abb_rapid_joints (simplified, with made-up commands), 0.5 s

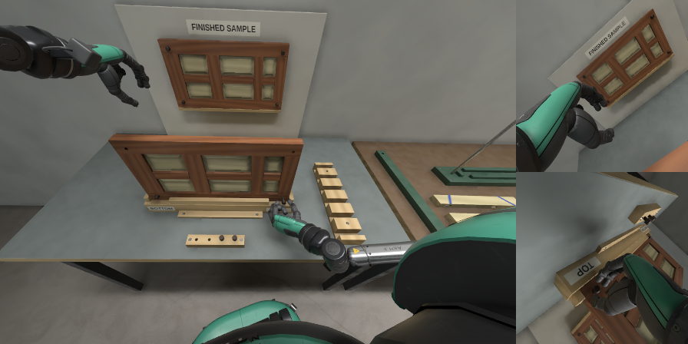R joints 16 75 -70 133 -51 -47 2, 392 -220 838, 93 -34 -15, 25 88 -41, 24, tips 15 27 125, 24 66 126, 6 66 126, -10 41 65, -22 39 59. L joints 72 43 -46 100 56 -60 20, 626 117 1144, 38 -20 -90, -80 41 -43, 42, tips 15 -18 124, 23 -75 125, 6 -75 125, -10 -40 66, -22 -39 60. Torso joints 270. Base. Head -18 41. Camera 122 -26 1324, 65 -23 -72, -31 -95 3
T_ROB_R: MoveAbsJ [15.7,75.3,-69.6,132.6,-50.5,-47.0,1.5], v10, fine, tool0;
T_ROB_R: g_MoveTo 24.2;
T_ROB_R: Set_thumb [14.9,27.1,125.0];
T_ROB_R: Set_index [23.6,66.3,125.7];
T_ROB_R: Set_middle [6.1,66.3,125.7];
T_ROB_R: Set_ring [-9.8,40.8,65.0];
T_ROB_R: Set_little [-21.6,39.5,58.9];
T_ROB_L: MoveAbsJ [72.5,42.6,-45.6,100.1,56.0,-60.2,19.8], v10, fine, tool0;
T_ROB_L: g_MoveTo 41.8;
T_ROB_L: Set_thumb [14.7,-18.2,124.0];
T_ROB_L: Set_index [23.4,-74.8,125.1];
T_ROB_L: Set_middle [6.5,-75.2,125.4];
T_ROB_L: Set_ring [-10.0,-40.0,66.1];
T_ROB_L: Set_little [-21.6,-38.7,59.6];
Set_torso [269.7];
Set_base [0.0,0.0,0.0];
Set_head [-18.0,41.0];

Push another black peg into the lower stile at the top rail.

T_ROB_R: MoveAbsJ [14.8,79.5,-69.2,136.0,-51.1,-47.7,3.2], v40, fine, tool0;
T_ROB_R: g_MoveTo 24.5;
T_ROB_R: Set_thumb [14.9,27.2,125.0];
T_ROB_R: Set_index [23.6,66.4,125.7];
T_ROB_R: Set_middle [6.0,66.4,125.7];
T_ROB_R: Set_ring [-9.8,39.9,65.6];
T_ROB_R: Set_little [-21.4,39.5,58.9];
T_ROB_L: Set_thumb [14.8,-18.6,123.9];
T_ROB_L: Set_index [23.4,-75.5,125.0];
T_ROB_L: Set_ring [-10.0,-40.0,65.9];
T_ROB_L: Set_little [-21.4,-38.6,59.6];
